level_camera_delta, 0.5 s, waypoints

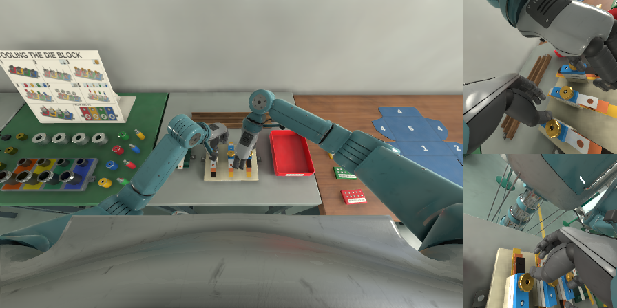R 46 519 250, 0 100 0, -54 0 -84, 27, tips 13 28 123, 24 70 125, 6 70 126. L -48 518 319, 0 100 0, -55 0 -84, 26, tips 18 -28 124, 24 -70 125, 7 -70 125. Base. Head 0 62. Camera 610, 0 88 47, 100 0 0

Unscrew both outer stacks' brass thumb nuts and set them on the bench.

R520500524500500500505t504495501i500500500m500500500 L479501477500500500505t495506500i500500500m499501500 B500500500
